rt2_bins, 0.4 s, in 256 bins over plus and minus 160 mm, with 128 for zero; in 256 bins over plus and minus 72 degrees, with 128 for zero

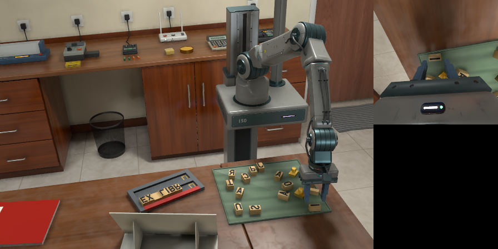R 636 68 57, 0 0 -100, -7 -100 0, 44. Base. Camera 1617 -417 928, -87 7 -49, 11 99 -5

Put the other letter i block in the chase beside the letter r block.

0 128 130 114 128 128 129 153 128 128 128
